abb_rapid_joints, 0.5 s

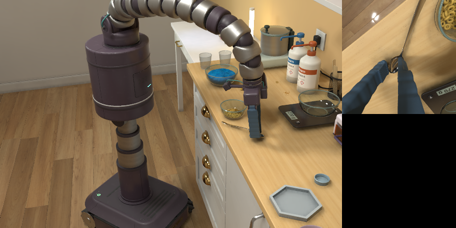R joints 22 26 -8 6 6 23 -29, 749 -117 22, 11 3 -99, -36 93 -1, 28. Torso joints 283. Camera 1255 -1300 831, -52 69 -50, 82 57 -5
MoveAbsJ [21.8,26.0,-7.9,6.3,6.1,23.3,-29.0], vmax, fine, tool0;
g_MoveTo 28.0;
Set_torso [282.9];

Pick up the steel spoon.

MoveAbsJ [22.0,26.6,-8.3,5.3,4.5,25.2,-30.4], vmax, fine, tool0;
